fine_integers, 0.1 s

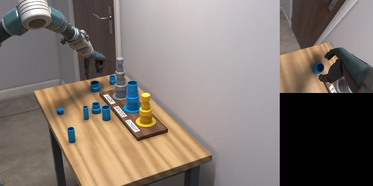R 527 -350 87, -1 1 -100, 100 6 -1, 63, tips 15 8 125, 24 86 126, 6 86 126, -10 40 66, -21 39 59. Base. Camera -598 -1414 796, 72 51 -47, 58 -82 -1
52733,-34968,8671,-21421,-22738,28,6345,1491,759,12457,2410,8593,12564,644,8615,12580,-1013,4002,6597,-2122,3932,5942,0,0,0

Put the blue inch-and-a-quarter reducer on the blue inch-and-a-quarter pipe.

52695,-34922,7439,-21422,-22738,17,6066,1491,959,12457,2410,8393,12564,644,8315,12580,-1021,3998,6602,-2154,3932,5878,-9,-24,0
